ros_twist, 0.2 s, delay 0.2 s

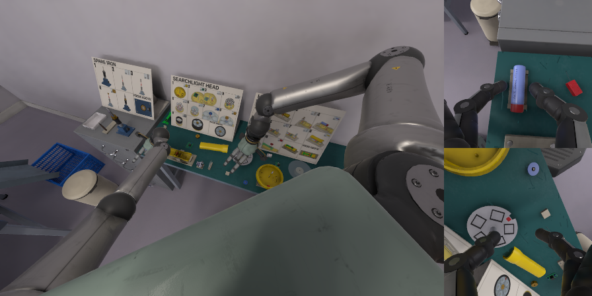R 399 -262 111, 2 13 -99, -32 94 12, 48, tips 0 -34 144, 23 102 129, 0 32 146, -23 102 129. L 702 180 22, 39 49 -78, 75 -67 -4, 31, tips 0 25 145, 23 -102 129, 0 -23 147, -23 -102 129. Base. Head -23 57. Camera 119 -29 748, 49 -21 -84, -39 -92 0

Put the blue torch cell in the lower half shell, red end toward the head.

right_twist: {linear: {x: 0.000, y: 0.000, z: 0.000}, angular: {x: 0.00, y: 0.00, z: 0.00}}
right_gripper: {position: 0.049}
right_thumb: {thumb_x: 0.000, thumb_y: 0.000, thumb_z: 0.000}
right_index: {index_x: 0.000, index_y: 0.000, index_z: 0.000}
right_middle: {middle_x: 0.000, middle_y: 0.000, middle_z: 0.000}
right_ring: {ring_x: 0.000, ring_y: 0.000, ring_z: 0.000}
left_twist: {linear: {x: 0.000, y: 0.000, z: 0.000}, angular: {x: 0.00, y: 0.00, z: 0.00}}
left_gripper: {position: 0.019}
left_thumb: {thumb_x: 0.000, thumb_y: -0.025, thumb_z: 0.000}
left_index: {index_x: 0.000, index_y: 0.000, index_z: 0.000}
left_middle: {middle_x: 0.000, middle_y: 0.025, middle_z: 0.000}
left_ring: {ring_x: 0.000, ring_y: 0.000, ring_z: 0.000}
cmd_vel: {linear: {x: 0.000, y: 0.000}, angular: {z: 0.00}}
head: {pan: 0.00, tilt: 0.00}
